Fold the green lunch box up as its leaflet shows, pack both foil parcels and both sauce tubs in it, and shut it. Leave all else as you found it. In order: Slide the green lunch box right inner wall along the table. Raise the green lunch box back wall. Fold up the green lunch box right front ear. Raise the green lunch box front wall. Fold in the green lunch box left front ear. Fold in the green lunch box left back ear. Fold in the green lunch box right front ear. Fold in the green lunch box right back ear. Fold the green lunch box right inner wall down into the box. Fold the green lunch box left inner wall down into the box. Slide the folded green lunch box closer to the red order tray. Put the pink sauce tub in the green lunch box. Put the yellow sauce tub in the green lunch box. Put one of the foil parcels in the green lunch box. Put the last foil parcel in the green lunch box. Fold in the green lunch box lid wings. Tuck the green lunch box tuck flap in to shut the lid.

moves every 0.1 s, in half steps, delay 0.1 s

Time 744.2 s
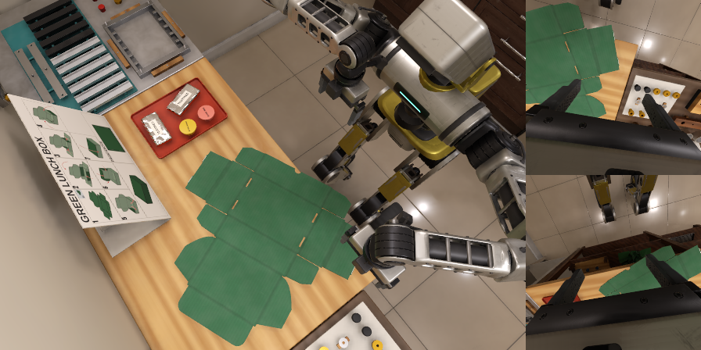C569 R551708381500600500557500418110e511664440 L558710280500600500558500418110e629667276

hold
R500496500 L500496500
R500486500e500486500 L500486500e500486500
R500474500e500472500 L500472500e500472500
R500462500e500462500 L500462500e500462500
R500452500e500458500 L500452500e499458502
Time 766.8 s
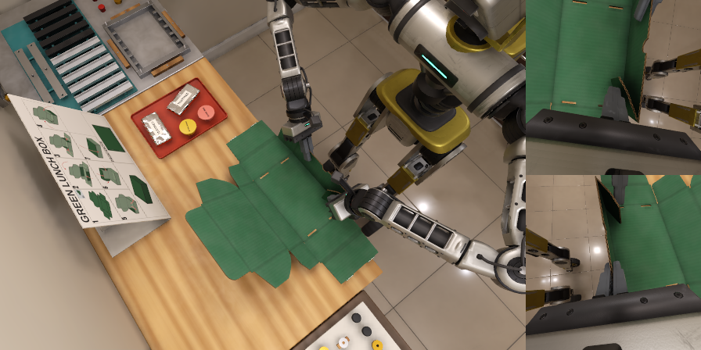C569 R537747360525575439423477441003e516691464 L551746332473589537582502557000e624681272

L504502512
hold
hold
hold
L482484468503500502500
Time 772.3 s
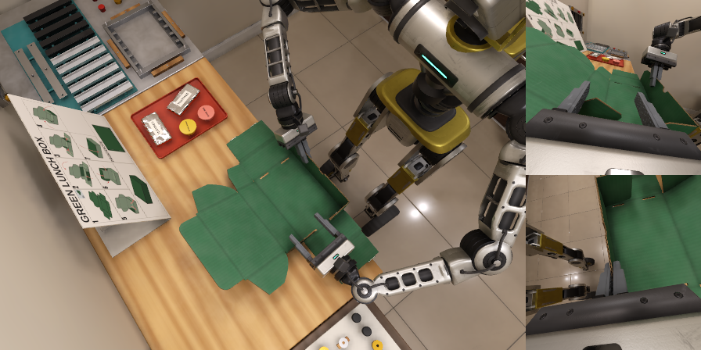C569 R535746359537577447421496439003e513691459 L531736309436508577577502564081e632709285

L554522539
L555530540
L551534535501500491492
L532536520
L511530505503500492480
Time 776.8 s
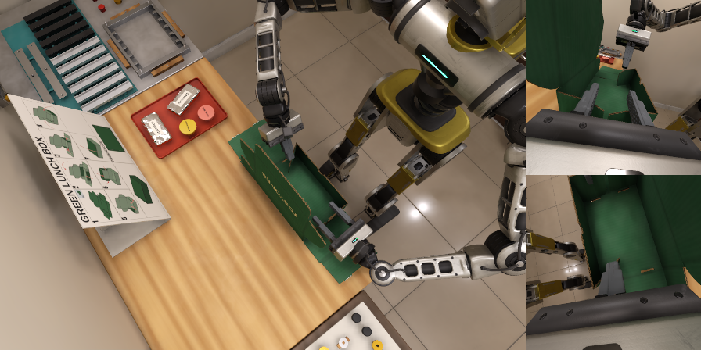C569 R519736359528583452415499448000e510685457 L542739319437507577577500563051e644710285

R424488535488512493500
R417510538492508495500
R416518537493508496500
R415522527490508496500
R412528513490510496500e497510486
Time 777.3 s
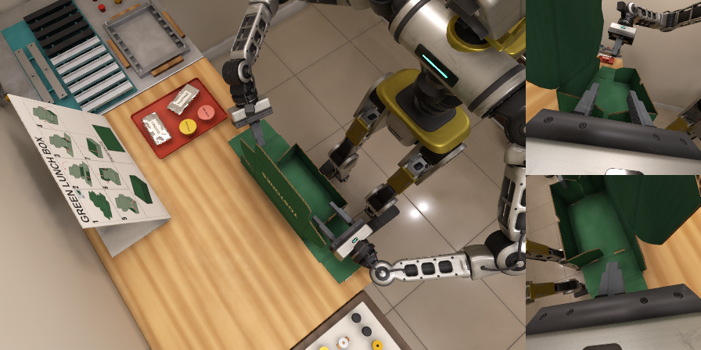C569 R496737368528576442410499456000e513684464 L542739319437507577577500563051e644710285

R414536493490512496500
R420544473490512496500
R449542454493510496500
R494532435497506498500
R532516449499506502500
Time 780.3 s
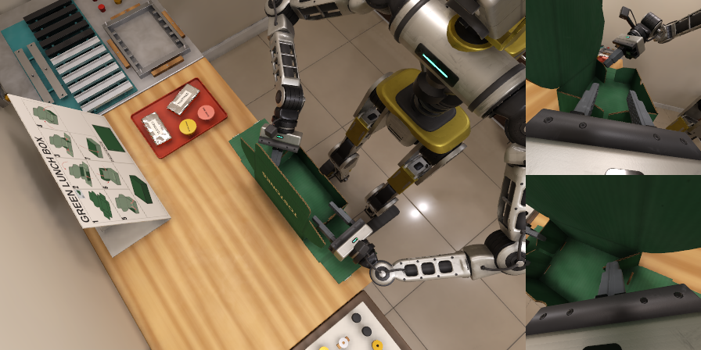C569 R510738350483569430405507531000e517697461 L542739319437507577577500564051e644710285

R497466550487512468500
R492492561488512466500
R488506572490510468500
R486512579491510469500
R486514579491510469500
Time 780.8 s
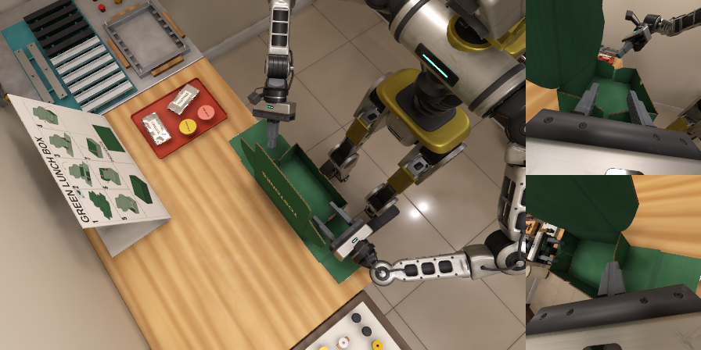C569 R508734369495565424416539538000e522683479 L542739319437507577577500564051e644710285

R485514576493510470500
R483514572493510470500
R483516568492510471500e527474531
R486520564493510470500e523482524
R487524563495510466500e515488514
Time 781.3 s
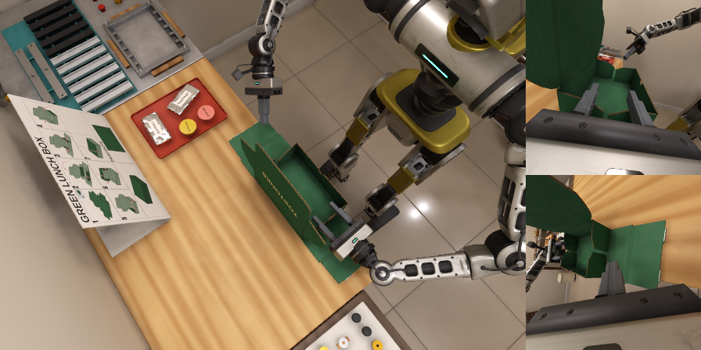C569 R503739389505560420435563543000e530673490 L542739319437507577577500564051e644710285

R485526557498508466500
R486534553499506464500
R487544546501506465500
R496558540501506468500
R504570524500506477500
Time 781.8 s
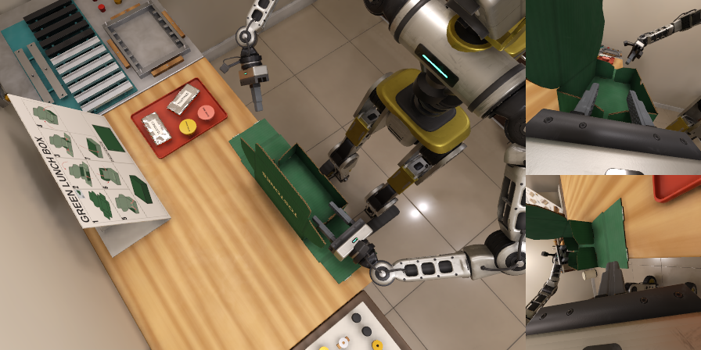C569 R500750404519556419461580546000e531677490 L542739319437507577577500564051e644710285

R508584498500502488500
R515572476
R524534461
R525492457501502503500
R516458463501504503500
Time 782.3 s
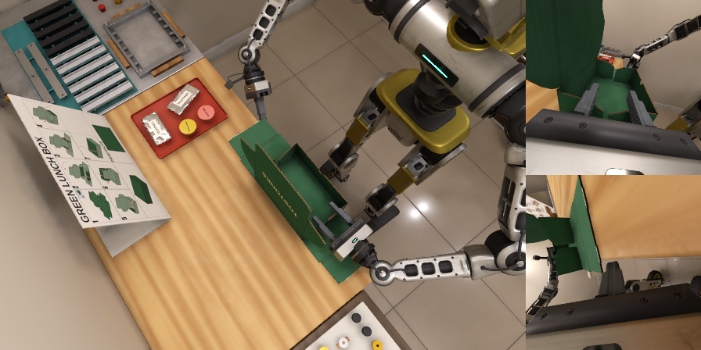C569 R505762398520554418466582546000e531688486 L542739319437507577577500564051e644710285

R502440466498506503500
R490440456495508504500
R486446447495510504500
R492448445497510505500
R497450444497508505524
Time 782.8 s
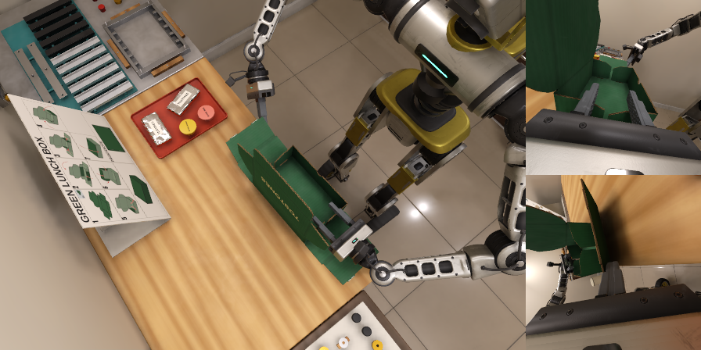C569 R503746388510553416466581547000e529681487 L542739318436507577577500564051e644710285

R490452441495506504500
R477458446496506502540
R482470446497504501532
R491478440500502500526
R501484434
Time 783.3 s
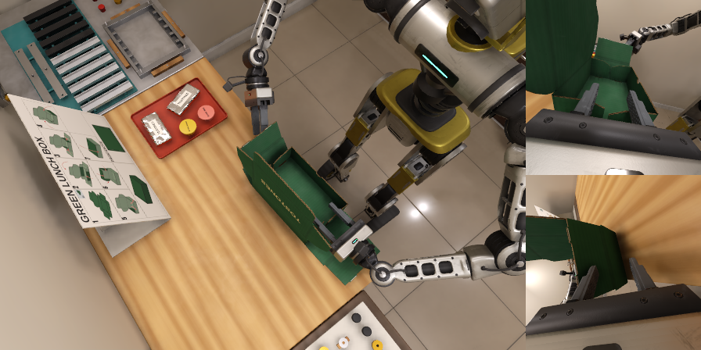C569 R501736372506551414466582547078e524684481 L542739318436507577577500564051e644710285

R505490444
R504498472
hold
hold
R498502499
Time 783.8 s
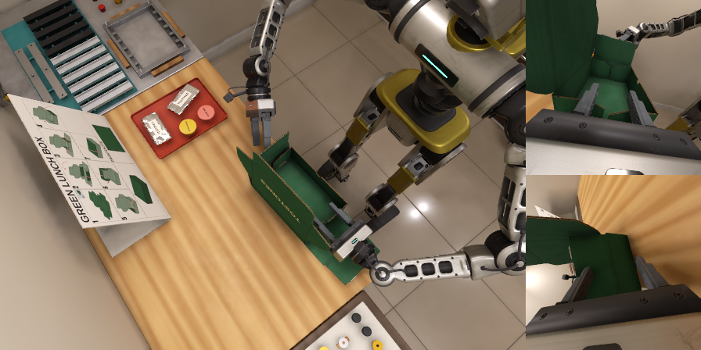C569 R502735365506551414466582547078e522686477 L542739318436507577577500564051e644710285

R498502499500500500500
R496500491500498500500
R490496470500496500500
R488494455500494500500
R494498449500492500500
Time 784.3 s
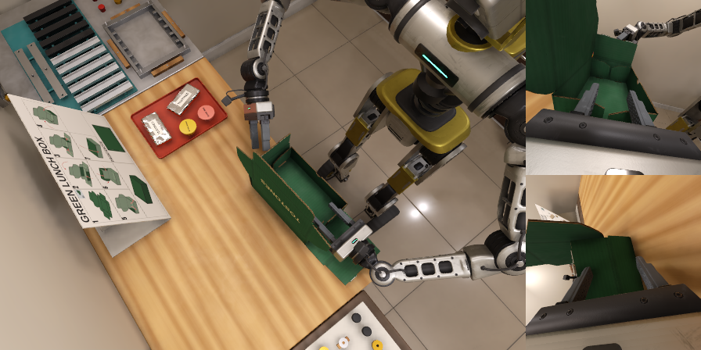C569 R500734360508551414465582545078e519689472 L542739318436507577577500564051e644710285

R505502451500492500500
R515508457500494500500e484510466
R521516463503496502497
R522522469512498507500
R519524477518500513500
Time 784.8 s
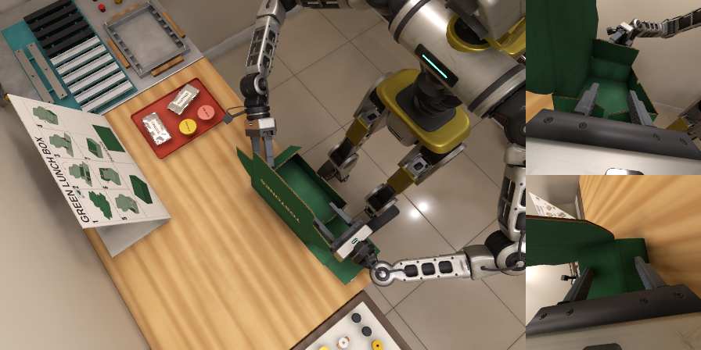C569 R504736349511555417460579546074e515691463 L542739318436507577577500564051e644710285

R512518484523500519497
R508514491527500521494
R504514493529500521500
R503514495529500521496
R500514496528500523500
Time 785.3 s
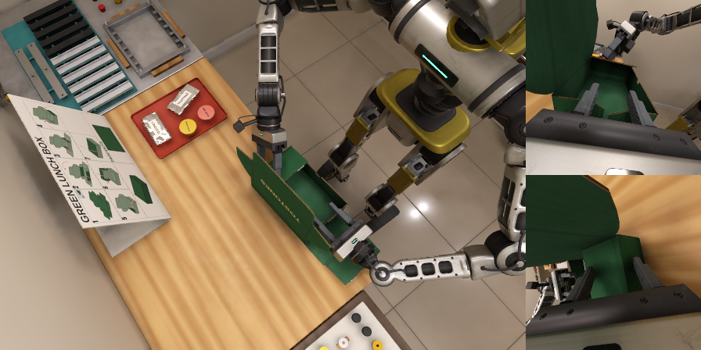C569 R507740347498574432446556563064e511689455 L542739318436507577577500564051e644710285

R500514496528500523496
R499514497528500523500
R501514498528500523495
R500516500529500521500
R500518500528500520494
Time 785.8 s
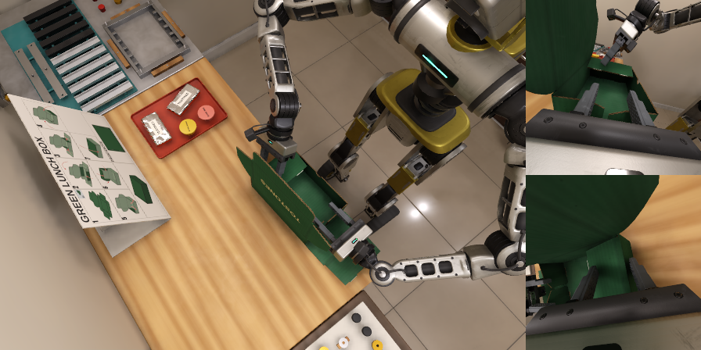C569 R507742346480586453437525573055e508689443 L542739318436507577577500564052e644710285

R499520502529500521500e493496448
R498524503526500519485
R493534507520500513500
R497542505513498506496
R495538504505498503500
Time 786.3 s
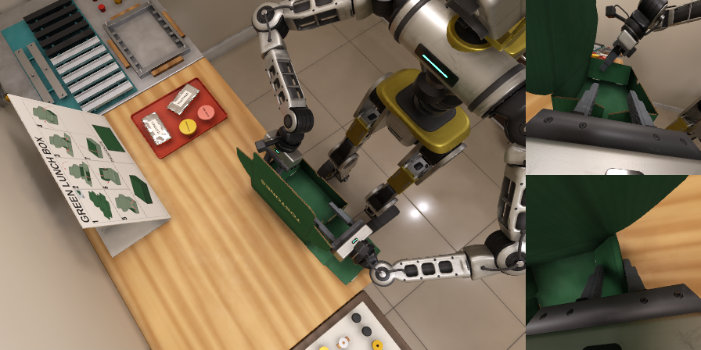C569 R505748348465589470435500576033e508690433 L542739318436507577577499564052e644710285

R494532501 L504510498497500498515
R493528500500500500500 L504484493499498494500
R494522498 L512474484504492486491
R497512501 L523472474510488480500
R498504503500500500487 L536490466510486473480
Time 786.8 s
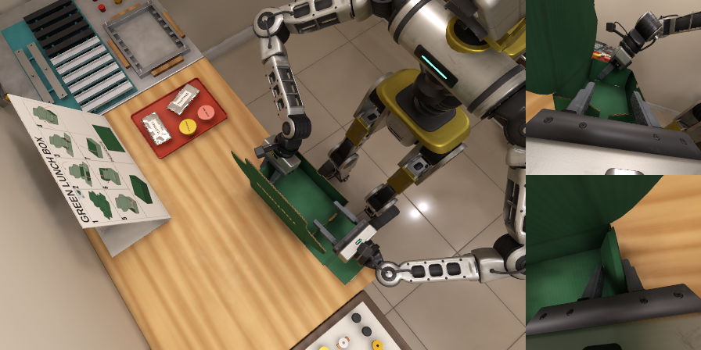C569 R504753347464588470435500576033e509692433 L545734315433511574573489568056e650705281

R496502507 L544498459512486470500
R493498507500500500471 L551500456514486471489
R492496509 L554502456512486470500
R493496507 L550502458512484470492
L547504463514484471500
